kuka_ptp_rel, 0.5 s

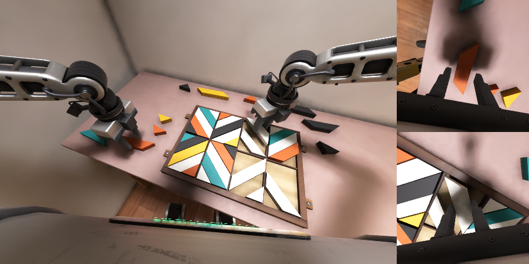R joints 111 44 -126 112 -83 65 37, 406 -192 47, 0 0 -100, 43 -90 0, 30. L joints 109 63 -122 131 -94 73 146, 326 238 49, 0 0 -100, 99 -17 0, 45. Torso joints 352. Base. Head 4 55. Camera 112 5 414, 57 4 -82, 7 -100 0

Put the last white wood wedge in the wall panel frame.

R: PTP_REL {A1 -1.27, A2 -0.78, A3 -0.43, A4 -0.62, A5 -1.26, A6 -0.74, A7 0.10}
R: GRIP(0.0)
L: PTP_REL {A1 -1.64, A2 -0.58, A3 -0.62, A4 -0.71, A5 -1.69, A6 -1.37, A7 0.31}
